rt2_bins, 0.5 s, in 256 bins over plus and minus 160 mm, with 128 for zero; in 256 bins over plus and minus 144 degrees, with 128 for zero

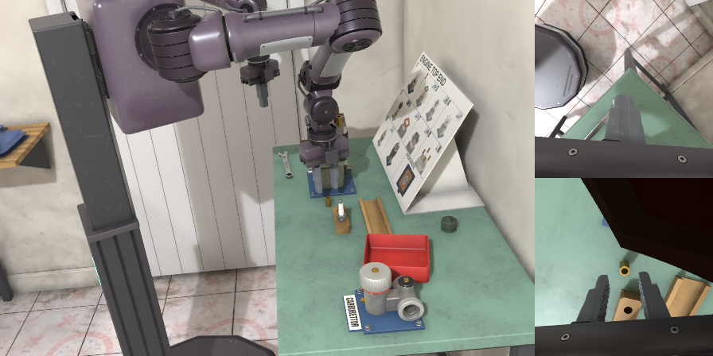R 405 -87 61, 0 0 -100, 100 -6 0, 32. L 427 321 151, 0 0 -100, 97 25 0, 0. Base. Camera -166 -1191 755, 31 83 -47, 91 -41 -11

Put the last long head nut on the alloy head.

0 129 129 104 128 128 128 180 128 128 128 128 128 128 254 128 128 128
